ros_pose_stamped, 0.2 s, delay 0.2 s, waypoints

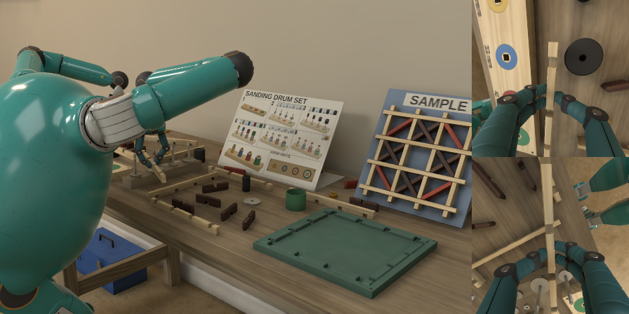R 325 -28 887, 1 -1 -100, -91 42 -1, 6, tips 0 -11 145, 12 12 146, -12 12 146. L 431 369 849, -22 2 -98, 97 -6 -22, 6, tips 0 13 144, 12 -10 146, -12 -10 146. Base. Camera -543 -1194 1320, 70 66 -28, 69 -73 0
right_pose: {position: {x: 0.3247, y: -0.0277, z: 0.8869}, orientation: {x: -0.538, y: 0.843, z: -0.005, w: 0.000}}
right_gripper: {position: 0.0057}
right_thumb: {thumb_x: 0.0000, thumb_y: -0.0113, thumb_z: 0.1446}
right_index: {index_x: 0.0115, index_y: 0.0115, index_z: 0.1463}
right_middle: {middle_x: -0.0115, middle_y: 0.0115, middle_z: 0.1463}
left_pose: {position: {x: 0.4314, y: 0.3694, z: 0.8492}, orientation: {x: -0.723, y: -0.682, z: 0.074, w: 0.081}}
left_gripper: {position: 0.0058}
left_thumb: {thumb_x: 0.0000, thumb_y: 0.0127, thumb_z: 0.1443}
left_index: {index_x: 0.0115, index_y: -0.0102, index_z: 0.1460}
left_middle: {middle_x: -0.0115, middle_y: -0.0103, middle_z: 0.1459}
base: {forward: 0.0000, left: 0.0000, turn_left: 0.000}

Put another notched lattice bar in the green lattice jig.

right_pose: {position: {x: 0.3473, y: -0.1090, z: 0.8875}, orientation: {x: -0.489, y: 0.872, z: -0.005, w: -0.006}}
right_gripper: {position: 0.0000}
right_thumb: {thumb_x: 0.0000, thumb_y: 0.0132, thumb_z: 0.1306}
right_index: {index_x: 0.0115, index_y: -0.0077, index_z: 0.1372}
right_middle: {middle_x: -0.0115, middle_y: -0.0077, middle_z: 0.1372}
left_pose: {position: {x: 0.4861, y: 0.3227, z: 0.9205}, orientation: {x: -0.718, y: -0.695, z: 0.026, w: 0.030}}
left_gripper: {position: 0.0000}
left_thumb: {thumb_x: 0.0000, thumb_y: -0.0113, thumb_z: 0.1307}
left_index: {index_x: 0.0115, index_y: 0.0078, index_z: 0.1366}
left_middle: {middle_x: -0.0115, middle_y: 0.0077, middle_z: 0.1369}
base: {forward: 0.0003, left: 0.0000, turn_left: 0.000}
